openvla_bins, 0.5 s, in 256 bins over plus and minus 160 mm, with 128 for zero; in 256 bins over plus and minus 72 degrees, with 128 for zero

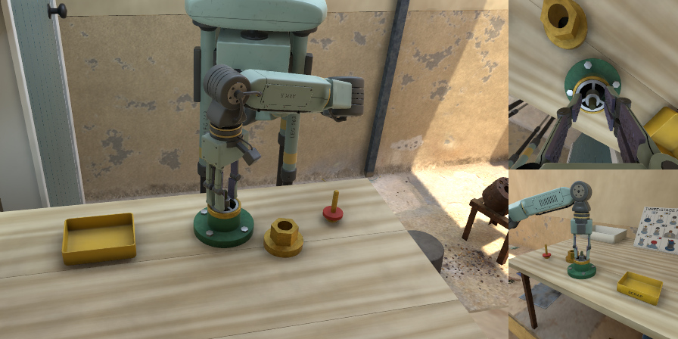R -63 53 1101, -5 84 54, -67 37 -64, 38. Camera 728, 5 -84 -54

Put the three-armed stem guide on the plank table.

128 130 129 128 128 128 25
